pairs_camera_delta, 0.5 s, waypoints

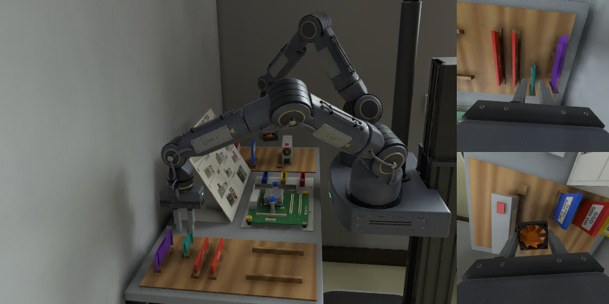R 172 -70 1798, 5 93 35, -99 10 -12, 59. L -117 208 1168, 5 93 35, -98 -2 19, 24. Base. Camera 679, -5 -94 -35

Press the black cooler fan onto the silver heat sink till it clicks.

R: position x=-13 y=+42 z=-201 rotation rx=+0.2 ry=+8.1 rz=+3.2 grip=-10 | L: position x=+0 y=+0 z=+0
